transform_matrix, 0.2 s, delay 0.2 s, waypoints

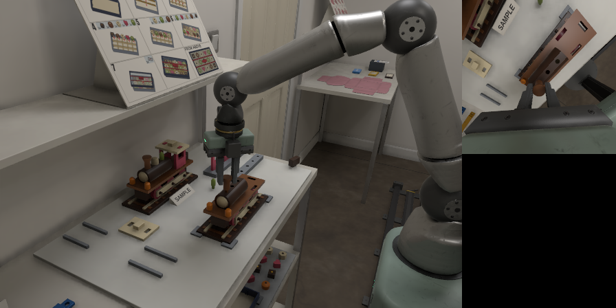R 519 132 153, 0 0 -100, -71 -71 0, 24. Base. Camera 165 837 591, 40 -81 -43, -89 -46 4
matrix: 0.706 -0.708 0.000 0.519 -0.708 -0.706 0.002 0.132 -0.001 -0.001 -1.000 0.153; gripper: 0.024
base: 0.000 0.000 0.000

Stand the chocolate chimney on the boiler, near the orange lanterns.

matrix: 0.702 -0.713 -0.007 0.519 -0.713 -0.702 -0.001 0.133 -0.004 0.006 -1.000 0.143; gripper: 0.020
base: 0.000 -0.001 0.000
